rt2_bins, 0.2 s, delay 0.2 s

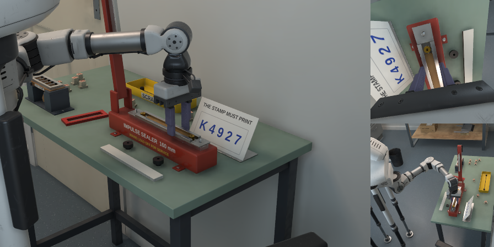R 691 -170 75, 0 -1 -100, -91 42 0, 35. Base. Camera -391 -657 609, 84 36 -40, 39 -92 -1

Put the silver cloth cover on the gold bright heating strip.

0 128 128 128 128 128 128 146 128 128 128
